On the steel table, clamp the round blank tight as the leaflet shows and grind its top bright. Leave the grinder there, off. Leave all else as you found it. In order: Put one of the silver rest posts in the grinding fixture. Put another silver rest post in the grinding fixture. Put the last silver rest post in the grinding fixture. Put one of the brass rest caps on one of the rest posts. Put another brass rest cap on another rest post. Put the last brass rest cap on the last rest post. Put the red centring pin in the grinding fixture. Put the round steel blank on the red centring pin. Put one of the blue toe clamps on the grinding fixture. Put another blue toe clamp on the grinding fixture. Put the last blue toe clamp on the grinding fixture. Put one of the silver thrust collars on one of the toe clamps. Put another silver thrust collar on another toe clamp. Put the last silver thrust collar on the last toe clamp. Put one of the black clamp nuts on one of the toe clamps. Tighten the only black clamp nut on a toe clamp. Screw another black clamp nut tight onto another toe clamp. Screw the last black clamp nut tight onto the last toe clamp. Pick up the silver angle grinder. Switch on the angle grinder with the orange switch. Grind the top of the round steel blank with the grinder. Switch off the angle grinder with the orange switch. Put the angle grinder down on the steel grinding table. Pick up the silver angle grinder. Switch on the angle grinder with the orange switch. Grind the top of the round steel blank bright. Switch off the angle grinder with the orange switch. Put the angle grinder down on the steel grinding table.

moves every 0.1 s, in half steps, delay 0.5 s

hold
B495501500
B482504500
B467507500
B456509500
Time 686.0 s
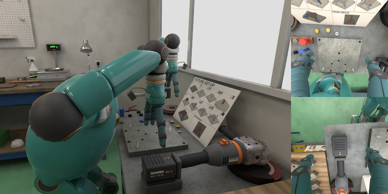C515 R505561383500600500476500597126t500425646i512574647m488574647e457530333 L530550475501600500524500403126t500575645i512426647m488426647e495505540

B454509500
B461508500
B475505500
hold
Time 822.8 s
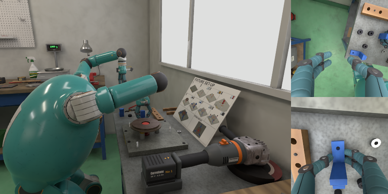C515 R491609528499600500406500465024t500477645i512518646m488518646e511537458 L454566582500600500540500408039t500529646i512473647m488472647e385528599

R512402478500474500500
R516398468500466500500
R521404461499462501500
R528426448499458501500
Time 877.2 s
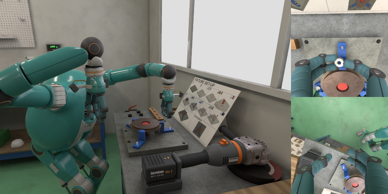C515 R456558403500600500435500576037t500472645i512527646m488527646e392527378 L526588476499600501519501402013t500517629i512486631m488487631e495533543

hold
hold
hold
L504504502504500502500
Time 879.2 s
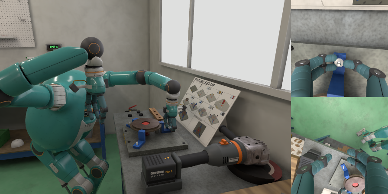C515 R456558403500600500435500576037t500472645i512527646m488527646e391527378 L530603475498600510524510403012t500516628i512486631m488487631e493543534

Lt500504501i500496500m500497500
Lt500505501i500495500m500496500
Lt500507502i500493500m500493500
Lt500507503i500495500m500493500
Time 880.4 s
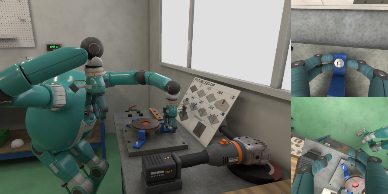C515 R456558403500600500435500576037t500472645i512527646m488527646e391527378 L530604475498599510524510403030t500526630i512479631m488478631e493543534

L478462590497442500500
L480472613499430499500
L485480621500422500500
L501490626499420501500e497480633
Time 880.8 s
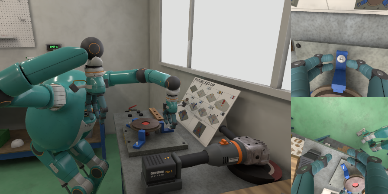C515 R456558403500600500435500576037t500472645i512527646m488527646e391527378 L529597477497599510527510404027t500523630i512479631m488479631e493540535

L516498628499420499500e488486621
L526500627499420499500e480492613
L531500625500420500500e473494603
L538500621500420500500
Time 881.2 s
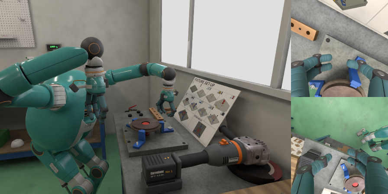C515 R456558403500600500435500576037t500472645i512527646m488527646e391527378 L525589500495600506572507431032t500525630i512476631m488476631e499532566

L546500619501420499500
L558500613501420499500
L566502608503420497500
L574506601503420497500
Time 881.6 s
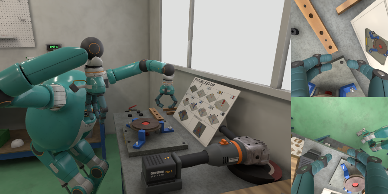C515 R456558403500600500435500576037t500472645i512527646m488527646e391528378 L529589525495600501597506477032t500525630i512476631m488476631e496530586

L577512593503422497500
L584532572503426497500
L591548549503430497500e531528451
L586554523503440497500e540532429
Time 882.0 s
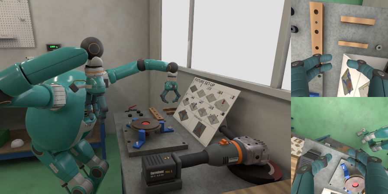C515 R456558403500600500435500576037t500472645i512527646m488527646e391527378 L542589553496600498590504544032t500525630i512476631m488476631e489531604

L575546501503452497500
L552532476503470497500
L529516456501488499500
L515502455
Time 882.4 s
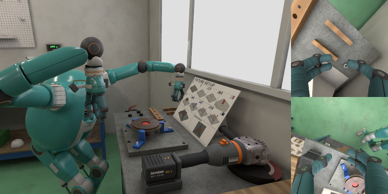C515 R456558403500600500435500576037t500472645i512527646m488527646e391527378 L560595570498600498551502586032t500525630i512476631m488476631e492535600

L508496468
L505498485
L503504494
hold
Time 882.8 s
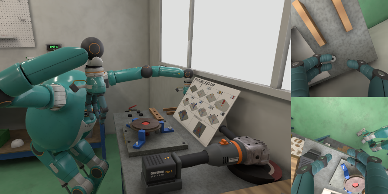C515 R456558403500600500435500576037t500472645i512527646m488527646e392527378 L571602566499600499528501596032t500525630i512476631m488476631e499542583

hold
hold
L499512501
L497526503501500499500
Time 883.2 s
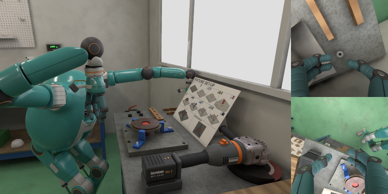C515 R456558403500600500435500576037t500472645i512527646m488527646e392527378 L573602562500600499529501596032t500525630i512476631m488476631e500543578

L497540503
L500544503
L501538501
L500524500
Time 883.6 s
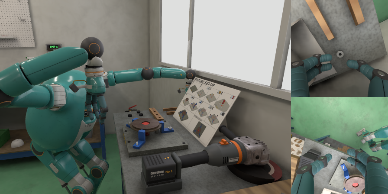C515 R456558403500600500435500576037t500472645i512527646m488527646e392527378 L573602562500600499529501596032t500525630i512476631m488476631e500543578

hold
hold
L500504500t500495500i500504500m500504500
Lt500494500i500505500m500505500
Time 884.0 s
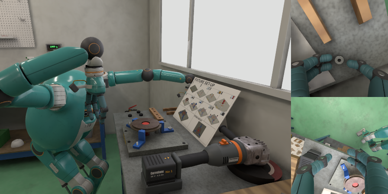C515 R456558403500600500435500576037t500472645i512527646m488527646e392527378 L572611563500600500529500596032t500525630i512476631m488476631e500546580

hold
Li500505500m500505500
Li500505500m500505500
Lt500498500
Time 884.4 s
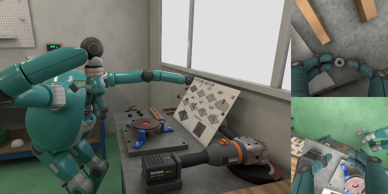C515 R456558403500600500435500576037t500472645i512527646m488527646e392527378 L572613563501600500529500596031t500525629i512476630m488476631e500548580

Li500504500m500505500
Lt500497501i500504501m500504501
Lt500502501i500499501m500504501
Lt500501500i500500499m500500499
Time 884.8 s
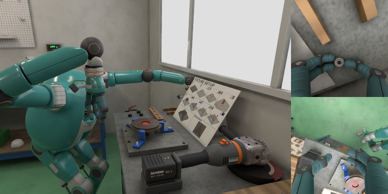C515 R456558403500600500435500576037t500472645i512527646m488527646e392527378 L572613562501600500529500596020t500519629i512482630m488482630e500548580

Lt500498499i500502499m500501499
Lt500497499
Lt500496499m500502499
Li500503499
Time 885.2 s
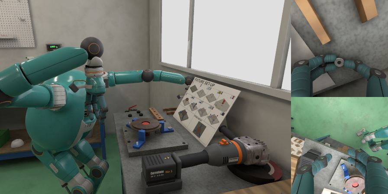C515 R456558403500600500435500576037t500472645i512527646m488527646e392527378 L572613562501600500529500596015t500518630i512485631m488486631e500548580

hold
hold
L499498501t500495498i500505498m500504498
L499494501t500493497i500506498m500506498
